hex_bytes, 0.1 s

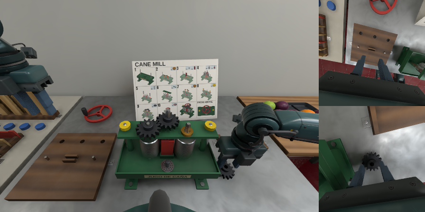R 231 408 209, 0 100 1, 100 0 0, 43. L -329 222 268, 0 100 0, 100 0 1, 37. Base. Head 0 38. Camera 434, 0 61 79, 100 0 0

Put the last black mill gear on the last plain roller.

7FF7FD8358008008009BF800800800800800800A99800800800800800
